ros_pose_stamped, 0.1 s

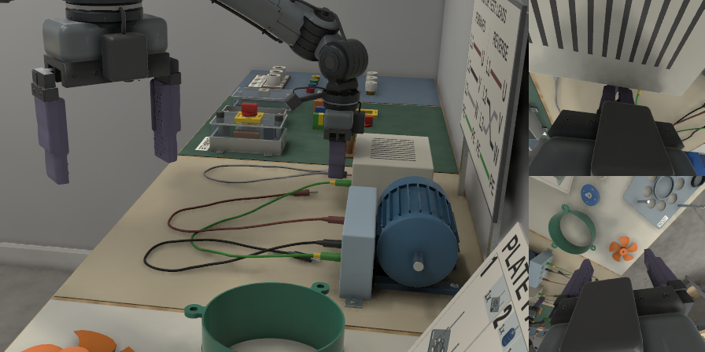R 340 -280 303, 0 0 -100, -42 -91 0, 94. L 260 420 58, -1 0 -100, 34 -94 0, 11. Base. Camera 754 -745 513, -46 82 -35, 87 49 1
right_pose: {position: {x: 0.3397, y: -0.2804, z: 0.3033}, orientation: {x: 0.976, y: -0.217, z: 0.000, w: 0.001}}
right_gripper: {position: 0.0940}
left_pose: {position: {x: 0.2602, y: 0.4200, z: 0.0585}, orientation: {x: 0.985, y: 0.174, z: -0.004, w: 0.001}}
left_gripper: {position: 0.0109}
base: {forward: 0.0000, left: 0.0000, turn_left: 0.000}

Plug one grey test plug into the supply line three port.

right_pose: {position: {x: 0.3403, y: -0.2802, z: 0.3033}, orientation: {x: 0.976, y: -0.217, z: 0.001, w: 0.001}}
left_pose: {position: {x: 0.2717, y: 0.4238, z: 0.0604}, orientation: {x: 0.985, y: 0.174, z: 0.002, w: 0.001}}
left_gripper: {position: 0.0000}
base: {forward: 0.0001, left: 0.0000, turn_left: 0.000}
